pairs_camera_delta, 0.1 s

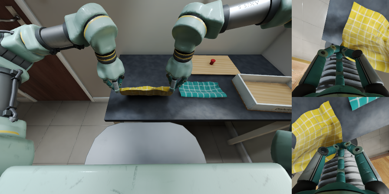R 121 -47 464, 3 55 83, 57 67 -47, 1, tips 0 -4 147, 7 3 148, -10 8 148. L -126 -41 458, -3 55 83, 61 -65 45, 0, tips 0 4 147, 6 -4 148, -7 -8 148. Base. Camera 1281, 0 -58 -81

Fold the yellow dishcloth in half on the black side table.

R: position x=+1 y=-20 z=-55 rotation rx=+0.3 ry=+0.2 rz=+0.2 grip=+8 thumb thumb_x=+0 thumb_y=+14 thumb_z=-9 index index_x=-20 index_y=-11 index_z=-14 middle middle_x=+21 middle_y=-14 middle_z=-14 | L: position x=-1 y=-21 z=-53 rotation rx=+0.0 ry=+0.1 rz=+0.3 grip=+11 thumb thumb_x=+0 thumb_y=-16 thumb_z=-10 index index_x=-19 index_y=+11 index_z=-14 middle middle_x=+19 middle_y=+15 middle_z=-13 | base forward=+0 left=+0 turn_left=+0.0
